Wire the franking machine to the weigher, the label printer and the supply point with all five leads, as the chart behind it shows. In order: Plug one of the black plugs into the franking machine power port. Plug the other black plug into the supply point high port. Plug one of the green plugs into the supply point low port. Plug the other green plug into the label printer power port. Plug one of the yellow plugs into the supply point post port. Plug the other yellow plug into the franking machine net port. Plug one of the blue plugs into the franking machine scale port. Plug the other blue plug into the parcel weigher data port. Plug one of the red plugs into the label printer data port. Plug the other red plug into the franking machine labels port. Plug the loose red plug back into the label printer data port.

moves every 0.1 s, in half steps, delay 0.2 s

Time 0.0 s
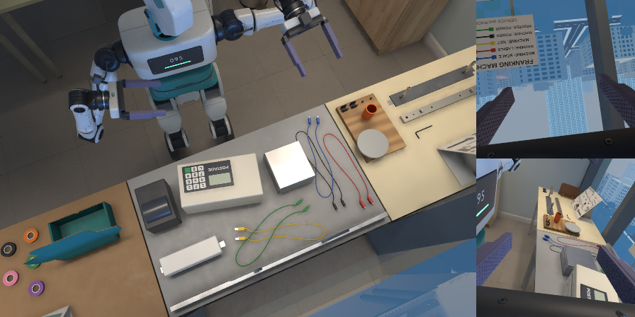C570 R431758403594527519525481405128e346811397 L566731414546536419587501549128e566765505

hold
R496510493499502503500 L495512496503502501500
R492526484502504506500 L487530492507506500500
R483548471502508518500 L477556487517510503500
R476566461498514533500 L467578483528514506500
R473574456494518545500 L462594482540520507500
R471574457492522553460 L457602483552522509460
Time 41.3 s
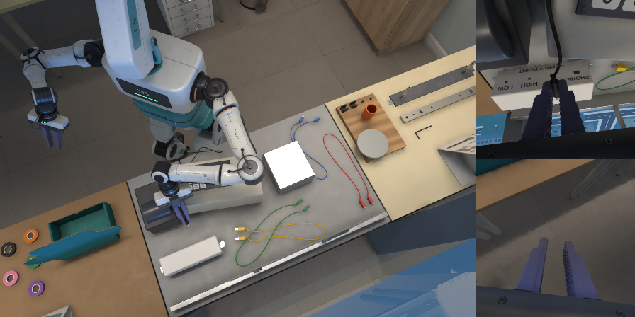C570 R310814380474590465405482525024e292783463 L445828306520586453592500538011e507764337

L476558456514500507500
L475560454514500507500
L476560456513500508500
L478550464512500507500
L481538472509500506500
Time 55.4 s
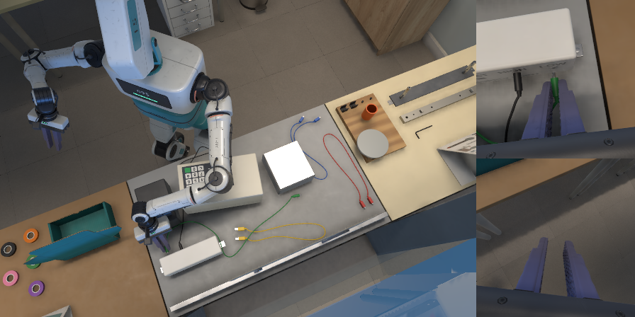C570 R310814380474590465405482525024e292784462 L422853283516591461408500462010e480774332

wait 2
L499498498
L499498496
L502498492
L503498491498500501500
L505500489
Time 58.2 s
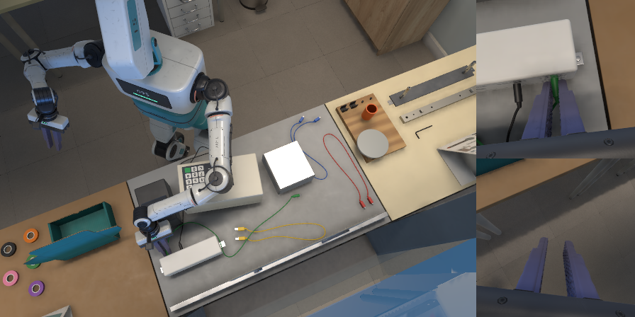C570 R310814380474590465405482525024e292784462 L423853279516591461407500462010e480774332

hold
hold
L501498502499498498500
L505484511498492501500
L512470521498484508500
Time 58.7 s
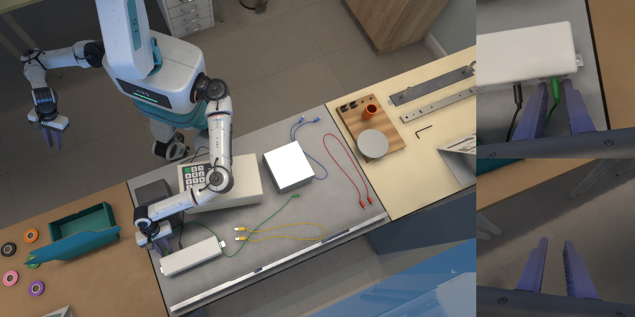C570 R310814380474590465405482525024e292784462 L423853278515591461407499462024e480774332

L529466529497470514500
L544468533498456518500
L555474533495446522500
L561478531494440523500
L564484532497438524500
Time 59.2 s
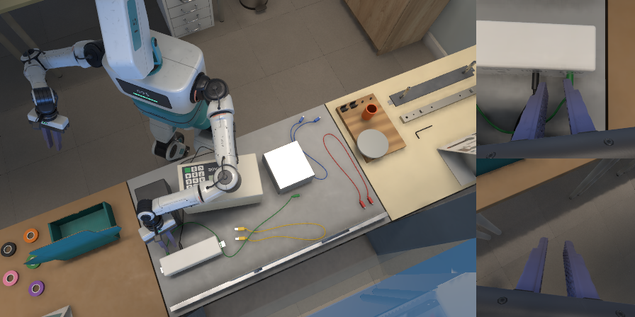C570 R310814380474590465405482525024e292784462 L429846284516591462419490443024e489772333

L565486529497438524500
L568486527495438522500
L567488525495438522500
L567490525494436521500
L568490522496436519504
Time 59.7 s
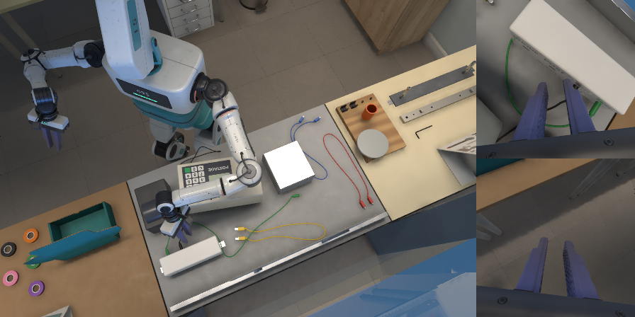C570 R310814380474590465405482525024e292784462 L446841293515593466467472410024e508772338

L568492522496438519500
L569494521496436519500
L569494521495436518500
L568494520496436515500
L568496520496436515500
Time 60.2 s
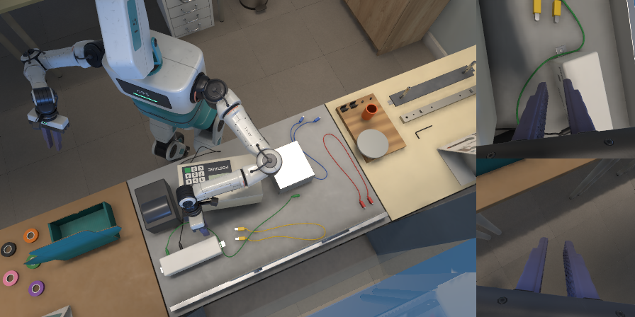C570 R310814380474590465405482525024e292784462 L467838300516594471536467413027e527771349

L569500521496436515500
L571500520496436515500
L571500520496434512500
L570502519495434511500
L568504520495436511500
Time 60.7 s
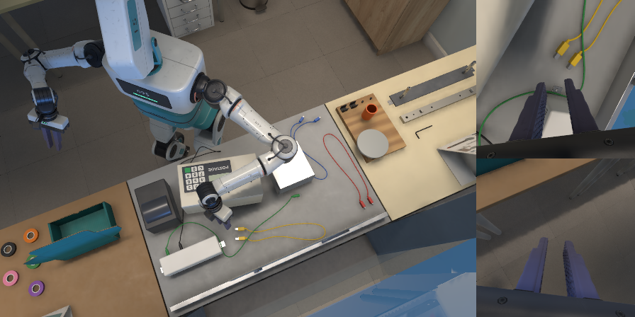C570 R310814380474590465405482525024e292784462 L484837305518596476580472446028e537769359

L569504521497436509500
L570504519496434508500
L568506520496434505500
L569506521495434503500
L568506522495434503500
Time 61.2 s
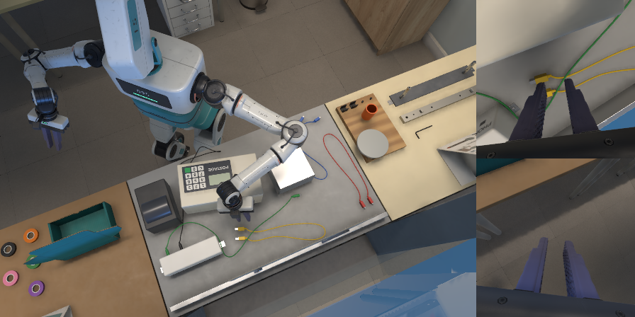C570 R310814380474590465405482525024e292784462 L503838310521597484598480505028e545765371

L568506522494434502500
L568506522494434499500
L567508525494434499500
L565508526493434497500e510496527
L564508527492434496500e511498524
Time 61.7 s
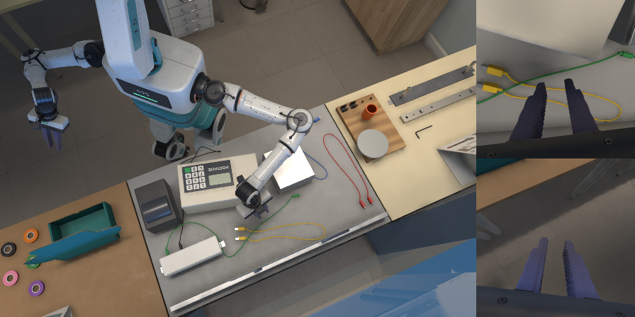C570 R310814380474590465405482525024e292784462 L522840317525597494576484563028e550762380

L562508529493434493500e507494522
L562508529492436491500e505494516
L561512531493436490500
L560510532492436488500
L560514537491436487500
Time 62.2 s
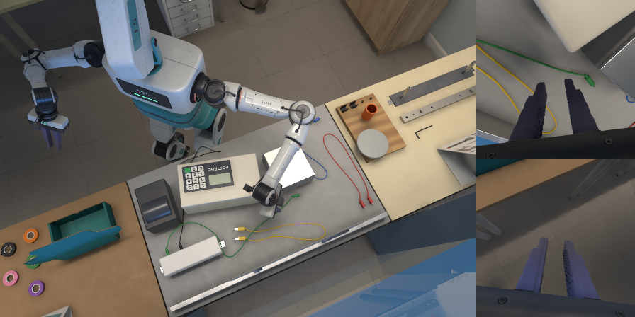C570 R310814380474590465405482525024e292784462 L539842325531595505523488596028e552760386

L556518537490438485500
L548526536490446485500
L537532531494458487500
L520530523497474492500
L507526514498488497500
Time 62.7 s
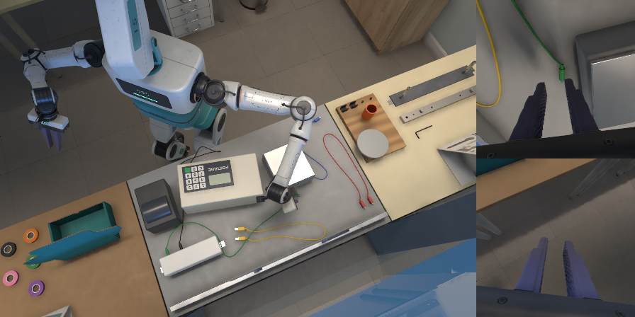C570 R310814380474590465405482525024e292784462 L555847334536592516465497594028e553758390

L503514508499496498500
L499504503
hold
hold
L506516501500504500500
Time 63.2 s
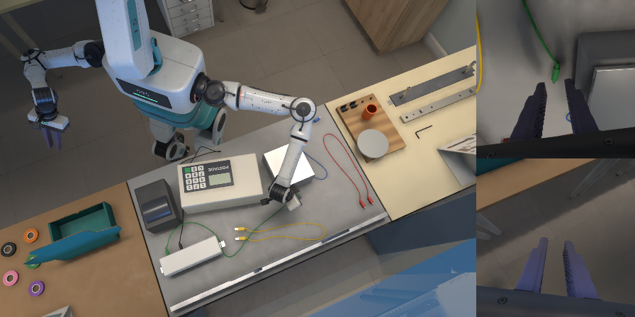C570 R310814380474590465405482525024e292784462 L558852338537591519453501588028e553758389

L508532502502506499500
L508538504
L506534501
L506526501
L503516501
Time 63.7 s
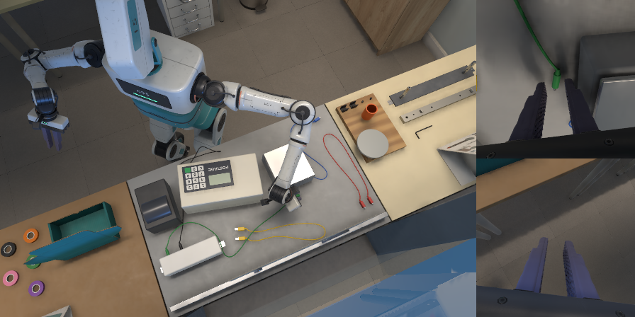C570 R310814380474590465405482525024e292784462 L559859339538590519455500589028e552759388

L501510502
hold
L500502500
L500502500500500500472
hold
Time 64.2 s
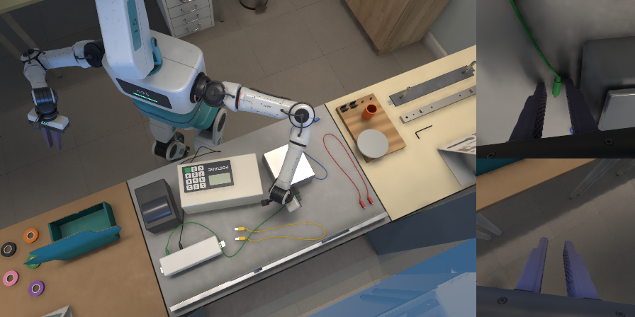C570 R310814380474590465405482525024e292784462 L559862339538590519455500590028e552760386

L500500500
hold
hold
hold
hold
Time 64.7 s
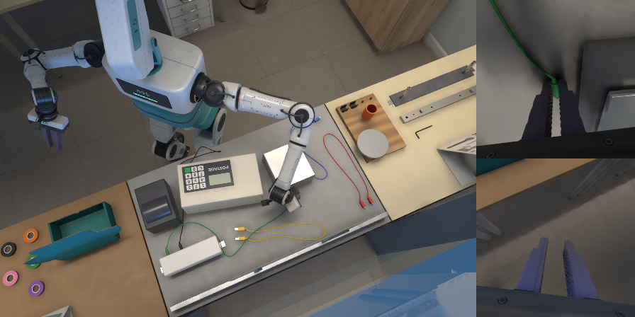C570 R310814380474590465405482525024e292784462 L559863339538590519455500590010e552760386

hold
L494482492499502503500
L487464480499504506500
L464452467498508508500
L440450456499514513500
L416454450497518517500
L400458446495520518500
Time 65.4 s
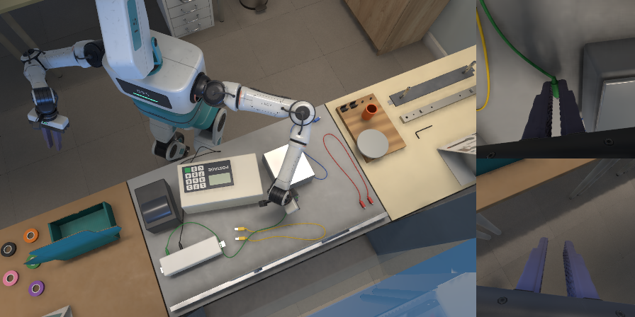C570 R310814380474590465405482525024e292784462 L554855333534593516460499592010e552759387

L389464449493522519500
L387468452492522517500
L386472455491522515500
L383474457491522515500
L383476460492522513500
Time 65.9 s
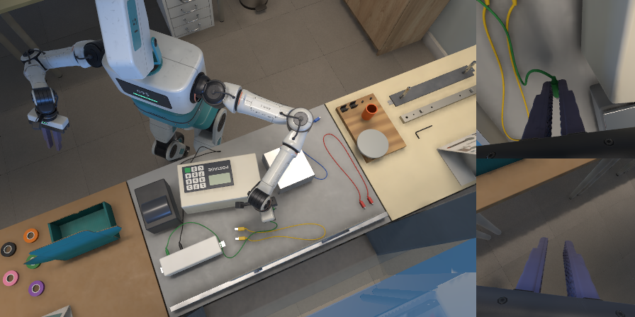C570 R310814380474590465405482525024e292784462 L526844319521598505479500598010e550762380

L382478463491522511500
L382478463489520512500e468510444
L382478463489520512500e462504443
L382478463489520509500
L381480466489520509500
